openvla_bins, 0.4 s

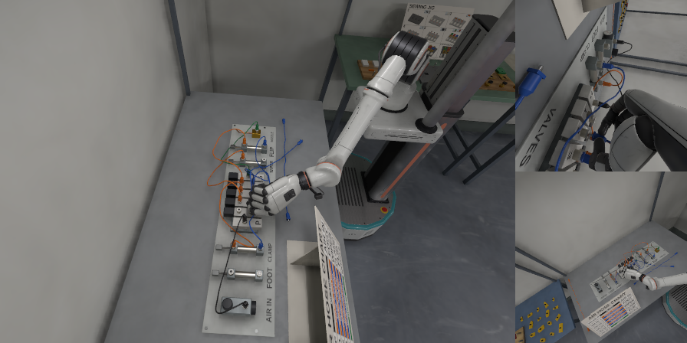R -30 92 945, -81 -5 58, -46 67 -58, 0, tips 26 49 154, 26 77 157, 9 64 89, -15 62 79, -31 60 72. Base. Camera 903, 6 -59 -80

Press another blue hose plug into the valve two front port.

128 131 133 129 127 129 0 128 129 127 129 126 127 128 128 128 128 128 128 128 128 128 128 128 128
